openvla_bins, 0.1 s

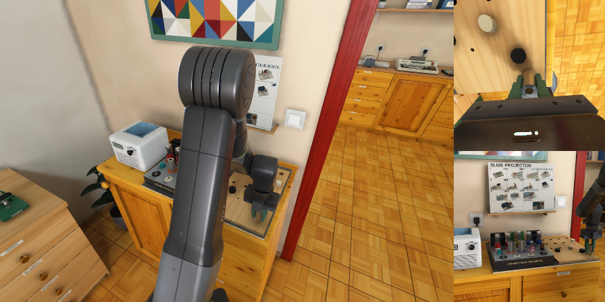R 116 234 770, 0 81 58, 89 27 -37, 26. Base. Camera 689, 0 -81 -58

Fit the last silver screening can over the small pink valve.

123 120 126 128 128 128 0 128 128 128
